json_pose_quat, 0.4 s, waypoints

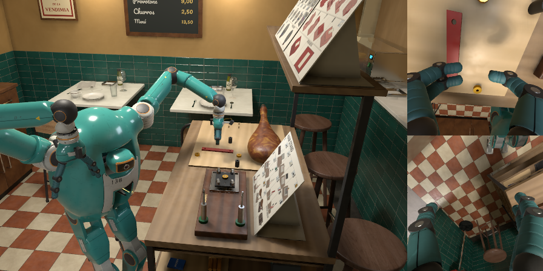R 301 -321 1194, 0 0 -100, 0 100 0, 126, tips 0 -75 146, 12 74 147, -12 74 147. L 262 566 973, 1 -1 -100, 53 -85 1, 39, tips 0 29 129, 12 -27 130, -12 -27 130. Base. Camera 1116 -816 1767, -51 75 -42, 82 57 1
{"right": {"position": [0.301, -0.321, 1.194], "rotation": [0.000, 0.000, 1.000, -0.001], "gripper": 0.126, "thumb": [0.000, -0.075, 0.146], "index": [0.012, 0.074, 0.147], "middle": [-0.012, 0.074, 0.147]}, "left": {"position": [0.262, 0.566, 0.973], "rotation": [0.007, 0.962, 0.274, 0.002], "gripper": 0.039, "thumb": [0.000, 0.029, 0.129], "index": [0.012, -0.027, 0.130], "middle": [-0.012, -0.027, 0.130]}, "base": [0.000, 0.000, 0.000]}

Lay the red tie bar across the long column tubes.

{"left": {"position": [0.237, 0.614, 0.953], "rotation": [0.005, 0.976, 0.216, 0.002], "gripper": 0.041, "thumb": [0.000, 0.030, 0.130], "index": [0.012, -0.029, 0.131], "middle": [-0.012, -0.029, 0.131]}}
